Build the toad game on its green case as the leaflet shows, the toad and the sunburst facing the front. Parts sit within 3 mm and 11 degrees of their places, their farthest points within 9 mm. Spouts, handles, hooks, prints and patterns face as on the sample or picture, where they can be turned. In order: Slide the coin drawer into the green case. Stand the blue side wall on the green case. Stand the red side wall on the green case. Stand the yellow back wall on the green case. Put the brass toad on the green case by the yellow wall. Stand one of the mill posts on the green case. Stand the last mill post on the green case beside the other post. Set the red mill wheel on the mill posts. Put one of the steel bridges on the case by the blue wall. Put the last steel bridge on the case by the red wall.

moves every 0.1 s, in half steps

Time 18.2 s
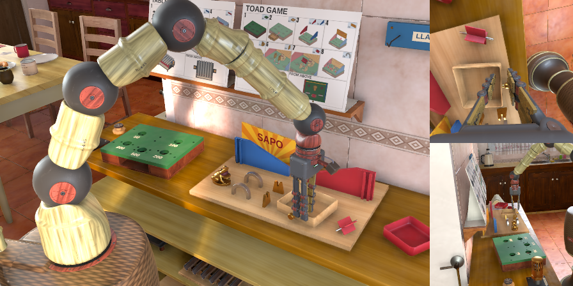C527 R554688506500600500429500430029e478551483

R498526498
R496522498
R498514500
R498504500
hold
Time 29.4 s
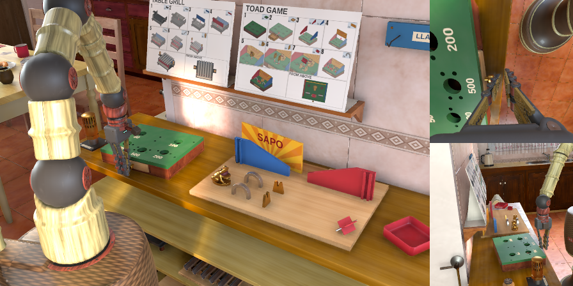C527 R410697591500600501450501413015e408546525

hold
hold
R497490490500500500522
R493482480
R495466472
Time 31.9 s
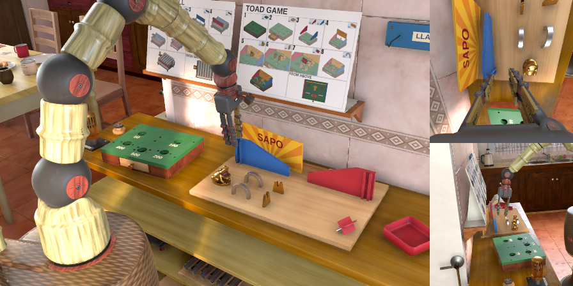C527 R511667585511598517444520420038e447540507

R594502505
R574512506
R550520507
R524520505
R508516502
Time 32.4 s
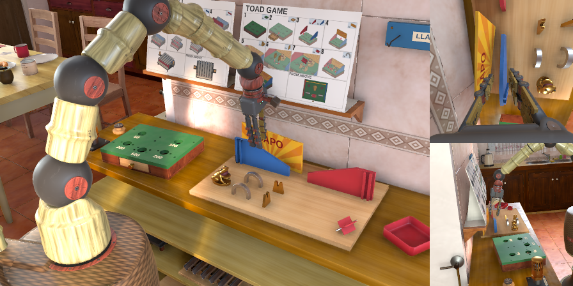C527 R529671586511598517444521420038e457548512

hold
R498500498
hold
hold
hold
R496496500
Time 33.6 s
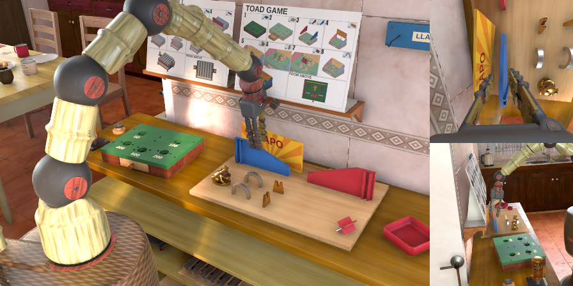C527 R529673587512598518444521420038e458548512

R500510500498500502500
R500524500496500504500
R500534500494500506500
R502536502494500504500
R500534502494500504500
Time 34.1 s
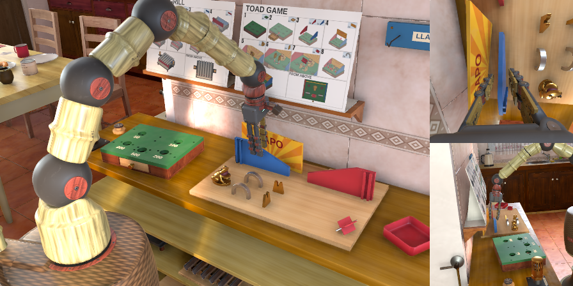C527 R529679587509599514443516419038e461554516

R498530502494500504500
R500520502496500502500
R498514500496500502500
R498504500
hold
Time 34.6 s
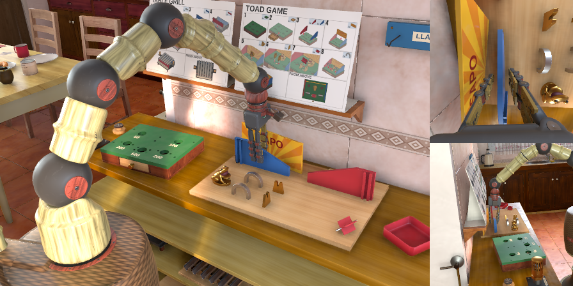C527 R530686588506599509443511419038e464558520

hold
hold
R494496494500500500462
R493496490
R492496492
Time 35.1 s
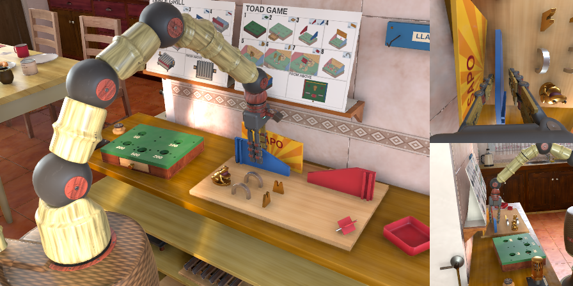C527 R529686587506599509443511419038e464558519

R496496496
hold
hold
hold
hold
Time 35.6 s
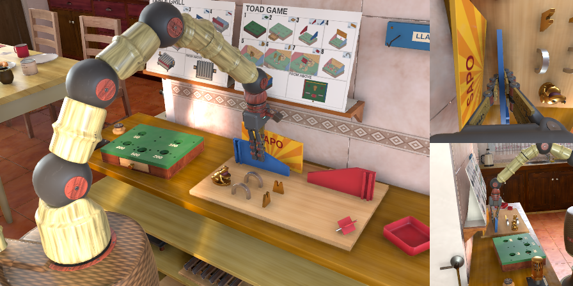C527 R529686587506599509443511419011e464558519

hold
R498484498
R496468498
R492446498502504500500
R484432495502510500500
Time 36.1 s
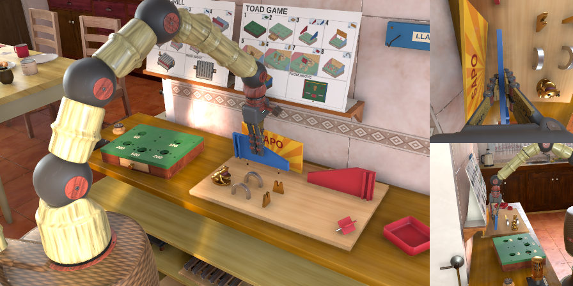C527 R529681587506599509442511419011e462554517

R472432493500520502500
R460440492500530504500
R448448493500536506500
R442454493498538506500
R438458497498538506500
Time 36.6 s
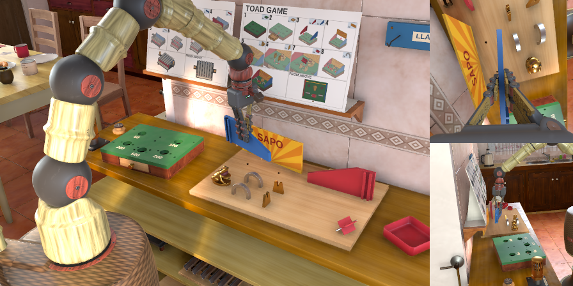C527 R516665585505600507420509441011e452545512

R436462501500536504500
R434466503500536504500
R432470506500538506500
R433474515500538506500
R435478521498538504500
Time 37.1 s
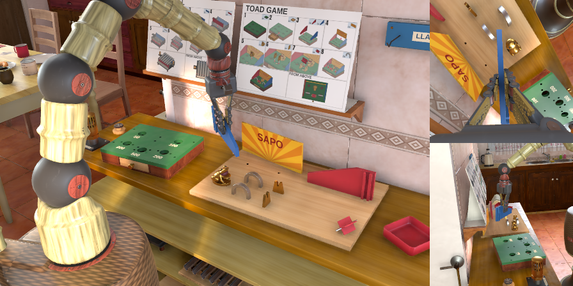C527 R500658587504600506405506469011e442538509

R435482527498538504500
R436484533500536504500
R440488537500536504500
R444494541500538504500
R446502545500538504500
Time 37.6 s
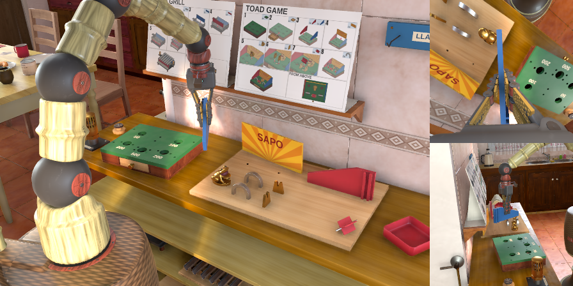C527 R482656598502600503400502508011e436538513

R446508545500538504500
R448514543500538502500
R450518539500536502500
R450524533500536502500
R453530528500532502500
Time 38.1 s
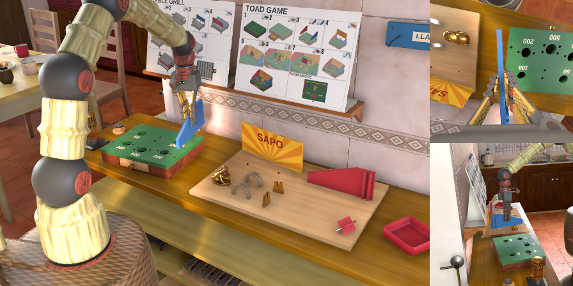C527 R468662609501600501409501541011e432542522

R459536518500524502500
R467538510500516502500
R480530503
R494520498
R502508496
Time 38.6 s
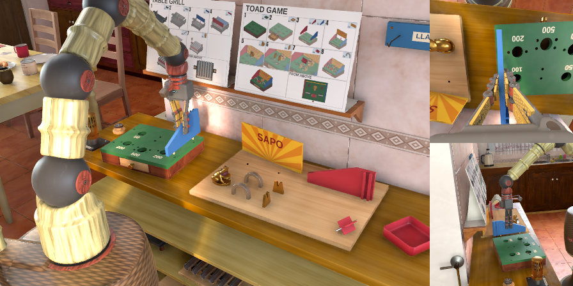C527 R462671612500600500413500550011e431546527

R502500496
hold
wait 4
R502496496
hold
hold
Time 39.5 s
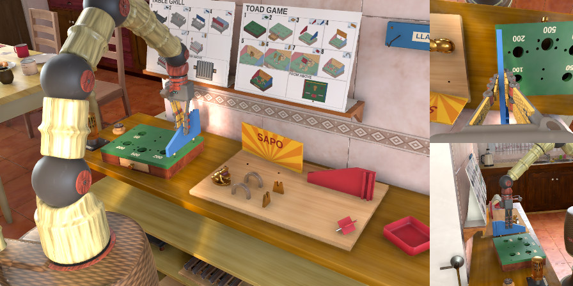C527 R463671612500600501413500550011e431546527

hold
R502502498
R504510498502502502500
R502516498
R500516496
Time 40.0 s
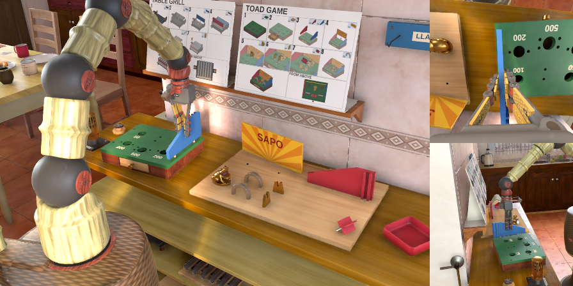C527 R463674612499600501414499551011e432547528

R500522496
R500528494
R500524494
hold
R500506496
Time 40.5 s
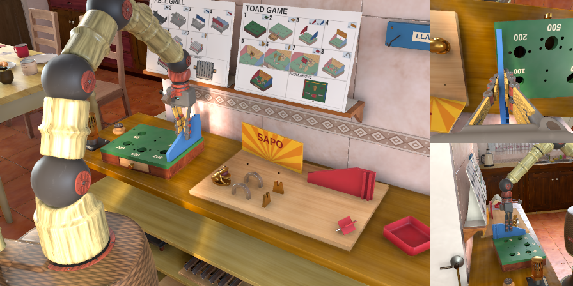C527 R463676612499600502414498551011e433549529

R500500498
R500498498
hold
hold
R500498496500500500512
hold
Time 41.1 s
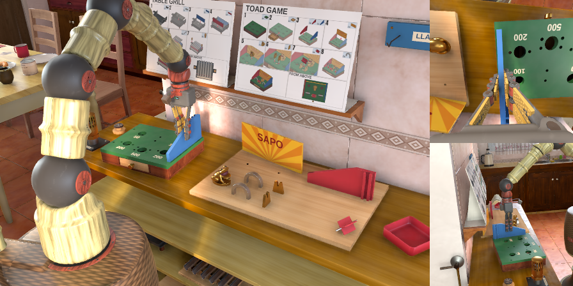C527 R463676612499600501414499551011e432548529

hold
hold
hold
hold
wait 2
R502484498500500500515
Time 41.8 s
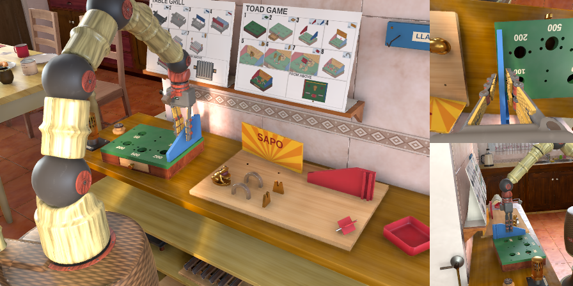C527 R463676611499600501414499551023e432548529

R502468498
R502446498
R504432496
R513430491
R527440483500502500500
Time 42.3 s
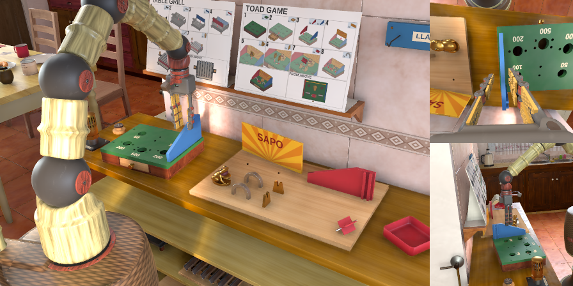C527 R464664611499600501414499551037e431543523

R554454469502512500500
R577466452504524500500
R589478441504532502500
R591486437506536502500
R591496437506538500500
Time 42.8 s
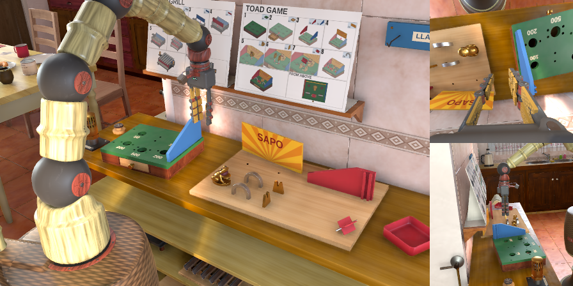C527 R484655598499600505427495568038e437539513

R591498437504538500500
R591502437504538500500
R591502437506538500500
R589504437506538502500
R589504437506538502500
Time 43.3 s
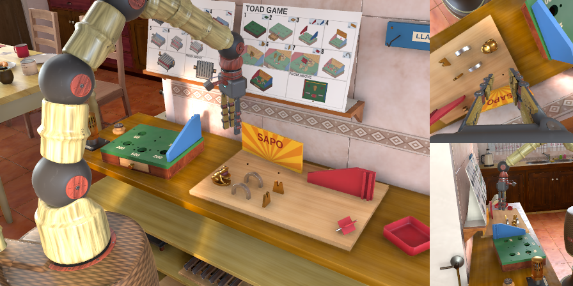C527 R509656581499599511456490589038e447538505

R591508439504538502500
R591508441504536502500
R591508441506536502500
R591506441506538502500
R593506443506538502500
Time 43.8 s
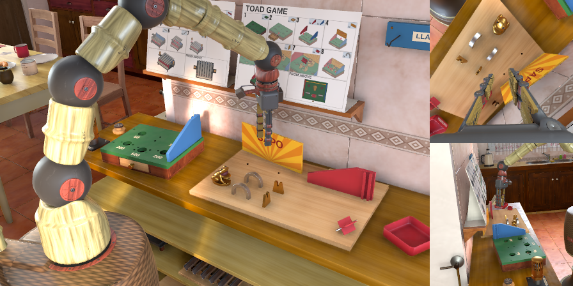C527 R535659565500599517490484598038e459542499

R593508443506538504500
R595508445506538504500
R595506447506536504500
R595506451506536506500
R599506453506538506500
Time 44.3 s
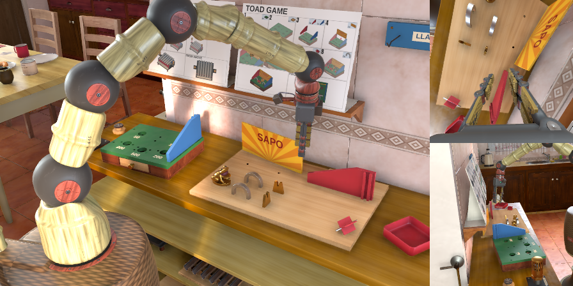C527 R562662550501598522525479594038e475550494

R598508455506538506500
R598508459506536506500
R594510465506532504500
R586512472506526504500
R565516485504516502500
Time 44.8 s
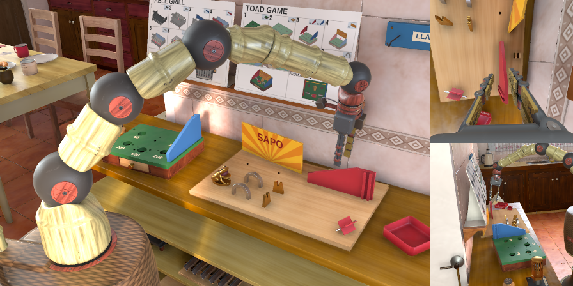C527 R588665540501596527555477581038e492565490

R544520494
R520520501
R502516502
R496508502500502498500
hold
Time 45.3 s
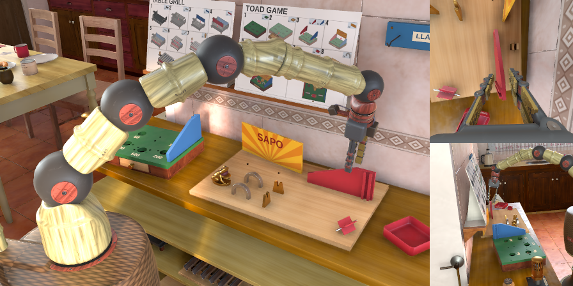C527 R594671540502596527557477579038e497572491

hold
hold
hold
R494496500
hold
hold
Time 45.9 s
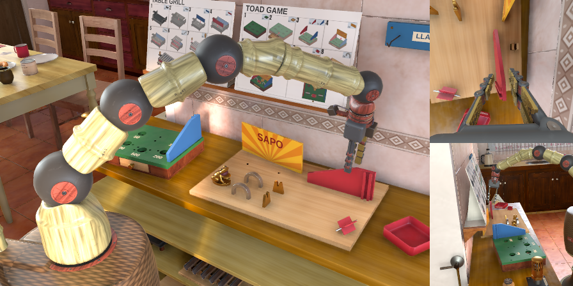C527 R594671540502596527557477578038e497572491

hold
R496510504498498502500
R494528508494498504500
R493542510494498504500
R495540510494498504500
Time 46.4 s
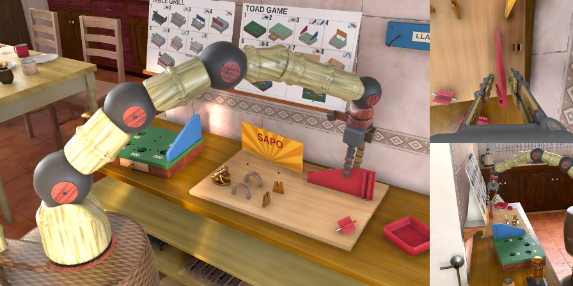C527 R594677542500597524557480580038e499577493

R494538508494500504500
R494534506494500504500
R496524504494500502500
R498516502
R498504502500498500500
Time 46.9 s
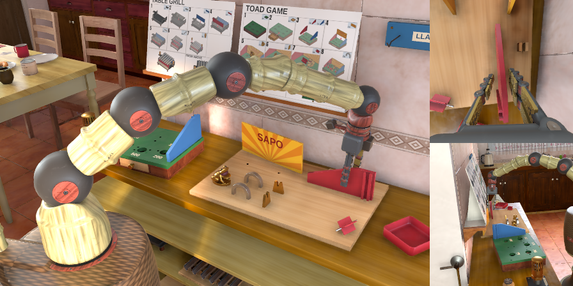C527 R593686544497598519557486581038e502584496

hold
R496496498500500500500
R496496498
R496496500500500500462
R496496498
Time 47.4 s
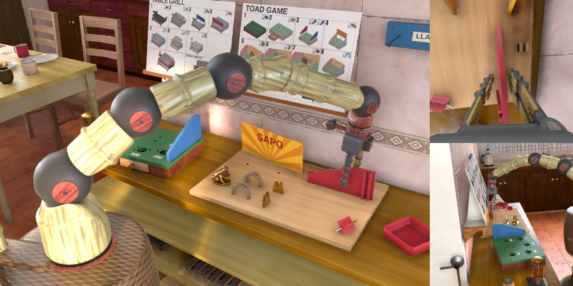C527 R593686544496598519557487581038e502584497

R494496496
R494494492
R494494492
R494496494
R494496496
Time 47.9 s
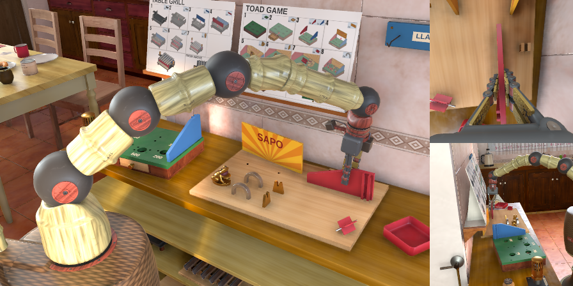C527 R592686543496598519557487581011e501583496

hold
hold
R496484496
R494470496
R492452492
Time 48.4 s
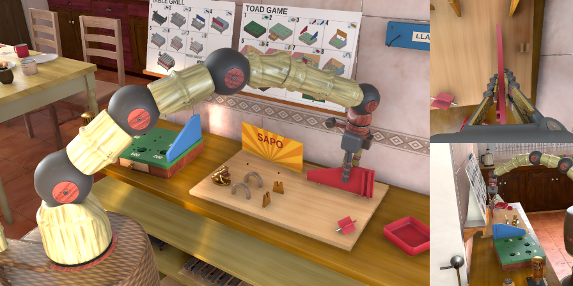C527 R592683542496598519557487581011e501581495

R487444483
R468438470
R442440459
R422440466
R409442479
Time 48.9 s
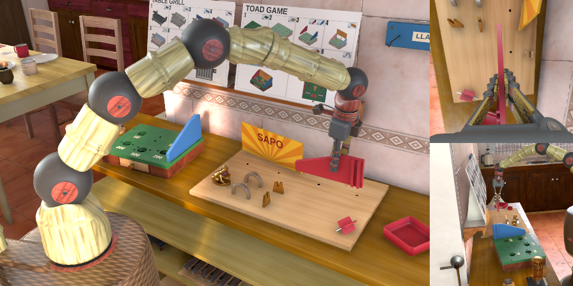C527 R579668535497598519557486581011e490563490

R402448499
R399452513
R399456525498496502500
R400458535498492500500
R402462541498484500500
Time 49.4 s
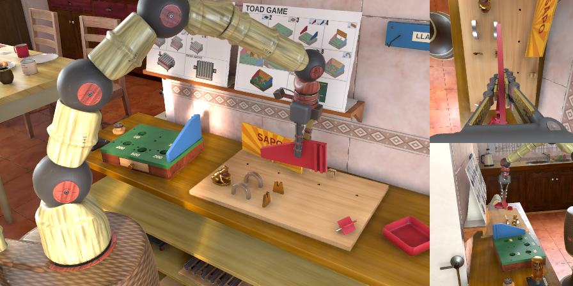C527 R552657540497598518553486584011e469544489

R406462545496476498500
R405466549496470498500
R405468553496470498500
R407470557496470498500
R409472559496468498500
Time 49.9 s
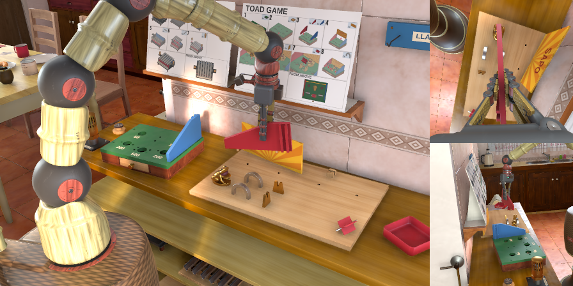C527 R527649554497599513529489595011e453535492

R409474559496468500500
R409476561496468500500
R411478563496468498500
R411480563496470498500
R413482564498470500500
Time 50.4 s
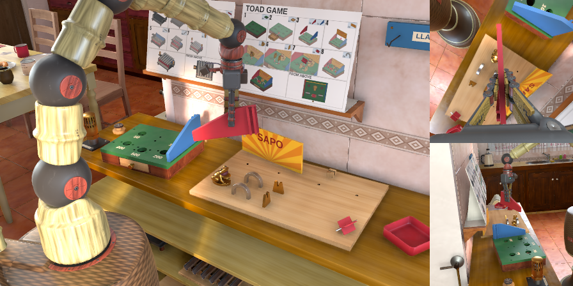C527 R503644572496600507500493600011e441532497

R412484566498468500500
R412486566498468500500
R412486568496470500500
R412488568496470502500
R412492568498470502500
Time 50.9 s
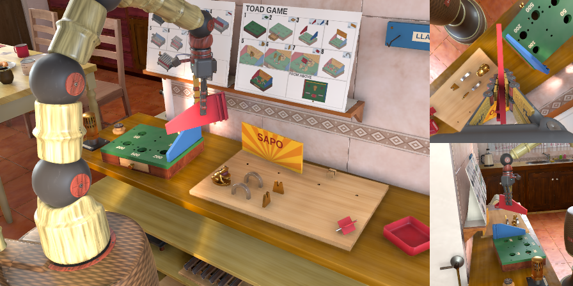C527 R480642590495600502471497596011e434533505

R414494568498468502500
R414494566498468502500
R414498568498470502500
R416502568498470502500
R416504568498470502500
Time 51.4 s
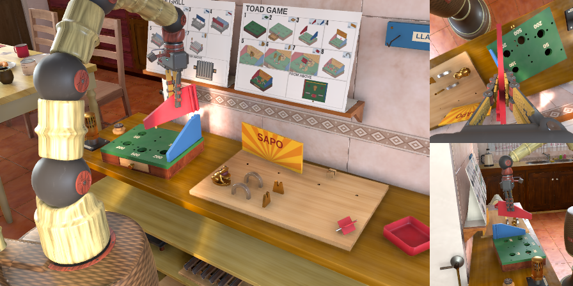C527 R457642609495600497444500583011e428537517

R416506566498470504500
R416508566498468504500
R416510566498468504500
R416514566498470504500
R418520566498470504500
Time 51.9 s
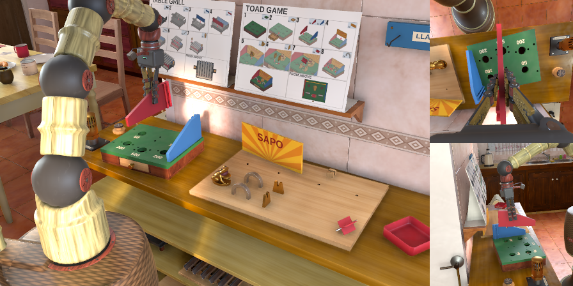C527 R434646628494599491423501563011e421546533

R421524564498472504500
R421526562498476504500
R421534560500484504500
R423540558502492502500
R429548550
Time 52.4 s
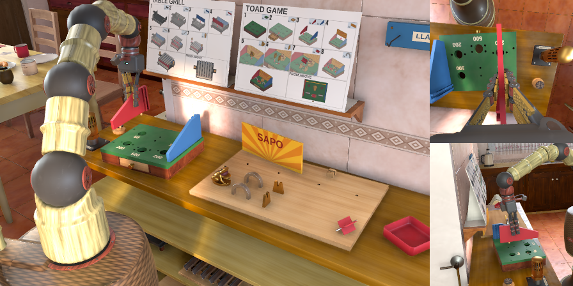C527 R412656646494599488413501550011e412562549

R440554543
R458556530
R477552517
R492536506
R500520498
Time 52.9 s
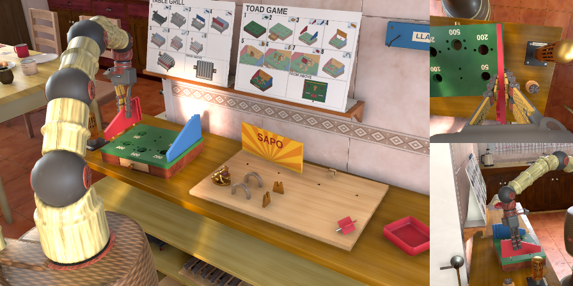C527 R403669652494599488413500550011e407573557

R502506496
hold
hold
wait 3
R504494496
R506494494
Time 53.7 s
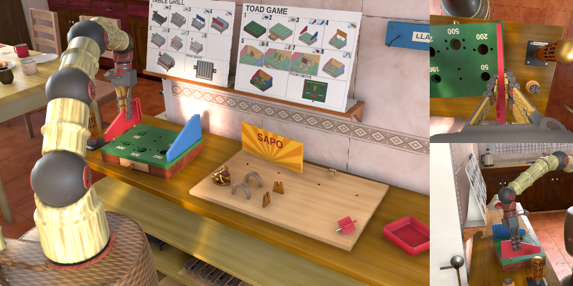C527 R404671652494599489413500550011e407573558

hold
hold
hold
R498502496500500502500
R498508494500500504500
R500514494
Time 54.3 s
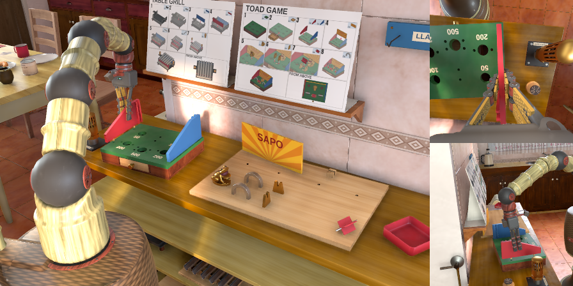C527 R403672651492599489414499550011e408574558

R500516496
R500522496
R502526494
R502524494
R502516494
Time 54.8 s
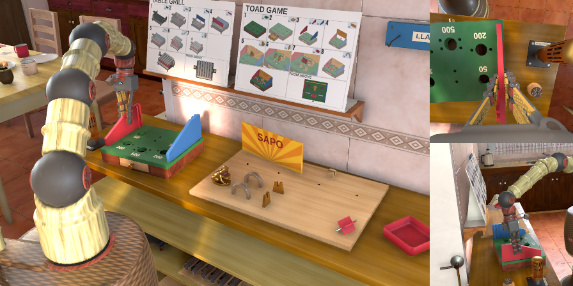C527 R403676651491599489414498550011e408576559

R502506496
R502498496
R502496496
hold
hold
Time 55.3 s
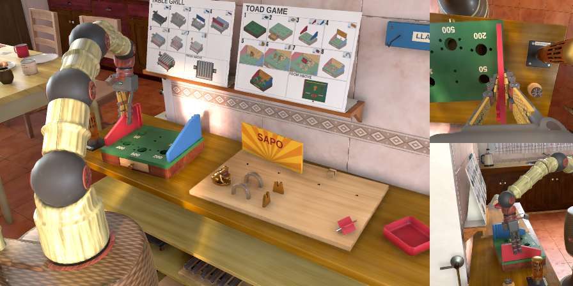C527 R403676652492599489414498550011e408575558

R502496496500500500512
hold
hold
hold
hold
hold
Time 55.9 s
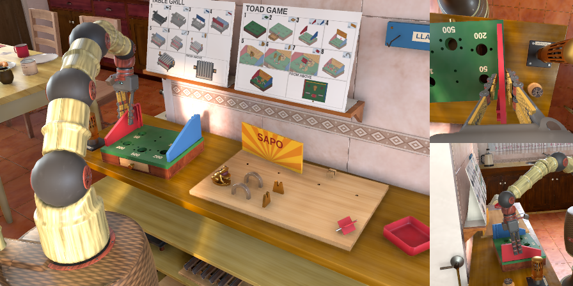C527 R404676651492599489414499550022e408575558

hold
hold
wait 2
R502484498500500500529
R504470500
R506446502
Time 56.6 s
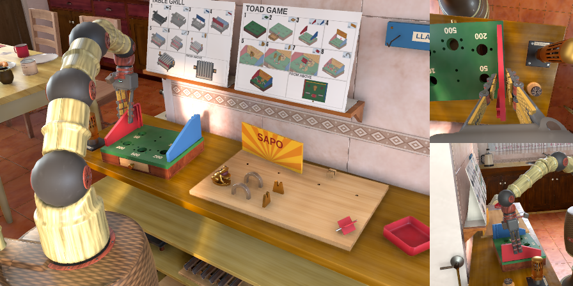C527 R404673652492599488414499550023e408574558

R508428504
R514422501
R524432493502498500500
R547442476504490498500
R570448462508482494500
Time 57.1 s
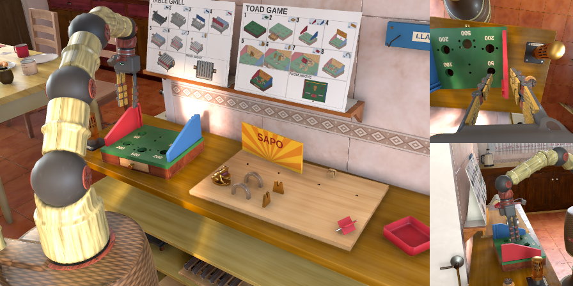C527 R408657652492599490413498549046e410567554

R587460448512476493500
R593472443513472491500
R597484441511470489500
R597492443511470489500
R595496441511470489500
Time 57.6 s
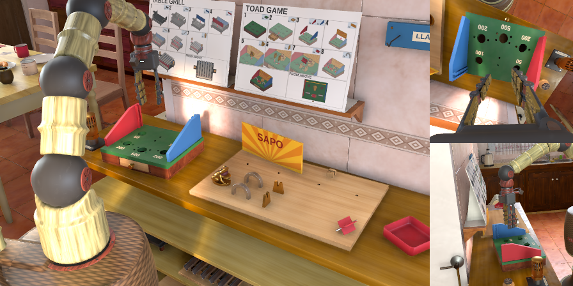C527 R434650637502600501403502524052e418549536

R597498441509470486500
R597500441509470486500
R597502443509470486500
R597502443509472484500
R597504445507472484500
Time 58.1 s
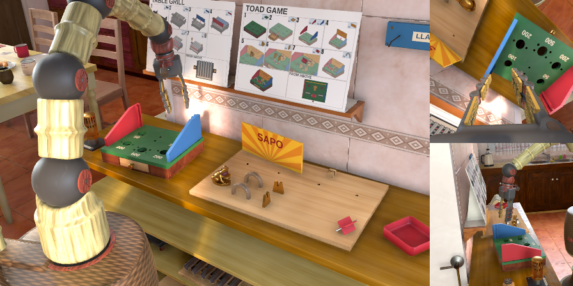C527 R461651621513598512401513497052e424540521

R597506445505472484500
R597506447507472482500
R597506447507472482500
R599506447505472482500
R601506449503472480500
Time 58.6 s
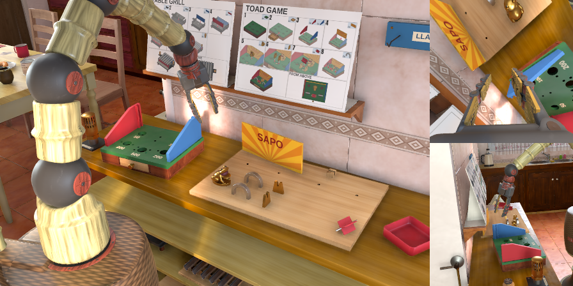C527 R487654607523595523409529472052e431536510

R601508453503472480500
R598508455503474480500
R600508455503474480500
R602508457503474478500
R602510459503476478500
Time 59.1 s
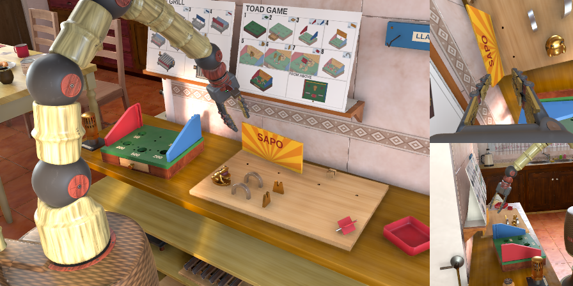C527 R515657595533589532426545451052e439536504

R598514465501478480500
R594516473501482482500
R577522486501490488500
R556526497500496494500
R530522504
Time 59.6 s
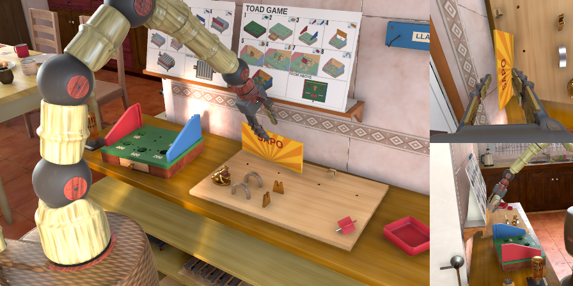C527 R538663589538584538439554442052e450542504

R512516505
R502506504
hold
hold
hold
